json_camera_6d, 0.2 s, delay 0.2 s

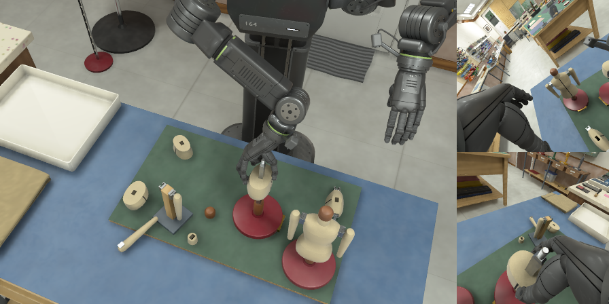R 77 61 1113, 19 83 53, -98 9 20, 54, tips 13 9 104, 19 77 106, 5 74 105, -8 36 47, -18 35 42. L 339 -66 972, 0 58 81, 20 -80 57, 81, tips 13 10 103, 18 -89 104, 3 -90 105, -11 -90 102, -24 -88 86. Base. Camera 1149, 0 -58 -81
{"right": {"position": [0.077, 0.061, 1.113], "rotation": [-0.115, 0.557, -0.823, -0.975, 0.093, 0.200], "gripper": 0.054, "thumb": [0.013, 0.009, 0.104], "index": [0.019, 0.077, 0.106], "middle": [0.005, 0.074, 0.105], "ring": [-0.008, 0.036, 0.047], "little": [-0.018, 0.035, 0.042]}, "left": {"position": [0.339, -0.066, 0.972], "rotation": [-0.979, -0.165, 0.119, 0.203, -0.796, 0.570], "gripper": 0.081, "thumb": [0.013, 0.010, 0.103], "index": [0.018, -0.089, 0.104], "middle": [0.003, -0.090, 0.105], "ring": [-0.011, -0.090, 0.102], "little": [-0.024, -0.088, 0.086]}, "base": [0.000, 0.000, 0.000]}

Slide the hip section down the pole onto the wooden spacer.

{"right": {"position": [0.077, 0.103, 1.173], "rotation": [-0.116, 0.555, -0.824, -0.975, 0.095, 0.201], "gripper": 0.039, "thumb": [0.013, 0.027, 0.102], "index": [0.020, 0.074, 0.108], "middle": [0.005, 0.061, 0.103], "ring": [-0.008, 0.036, 0.046], "little": [-0.018, 0.035, 0.042]}, "left": {"position": [0.339, -0.065, 0.972], "rotation": [-0.979, -0.165, 0.119, 0.203, -0.796, 0.570], "gripper": 0.081, "thumb": [0.013, 0.010, 0.103], "index": [0.018, -0.089, 0.104], "middle": [0.003, -0.090, 0.105], "ring": [-0.011, -0.090, 0.102], "little": [-0.024, -0.088, 0.086]}, "base": [0.000, 0.000, 0.000]}
